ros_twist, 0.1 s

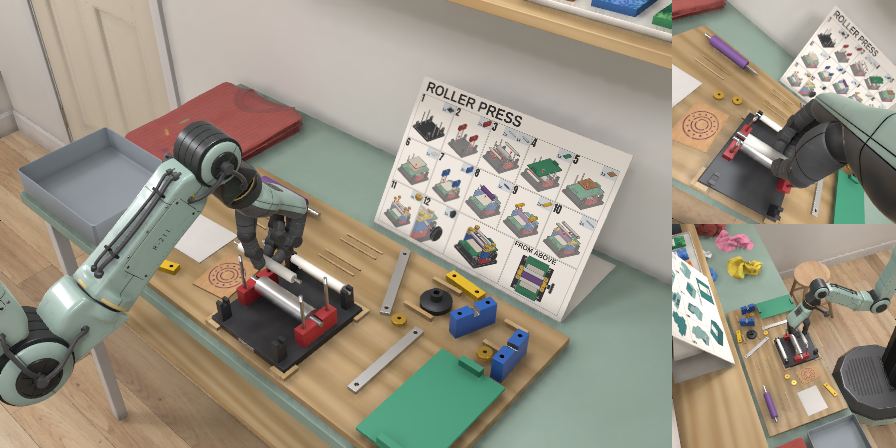R 548 90 170, -14 -3 -99, 96 23 -14, 10, tips 19 41 148, 31 69 150, 8 70 150, -13 51 69. Base. Camera 174 -765 965, 40 67 -62, 84 -54 -4

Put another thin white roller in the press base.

twist: {linear: {x: -0.130, y: -0.052, z: -0.121}, angular: {x: -0.06, y: 0.13, z: 0.01}}
gripper: {position: 0.000}
thumb: {thumb_x: 0.000, thumb_y: 0.000, thumb_z: 0.000}
index: {index_x: 0.000, index_y: 0.000, index_z: 0.000}
middle: {middle_x: 0.000, middle_y: 0.000, middle_z: 0.000}
ring: {ring_x: 0.000, ring_y: 0.000, ring_z: 0.000}
cmd_vel: {linear: {x: 0.000, y: 0.000}, angular: {z: 0.00}}
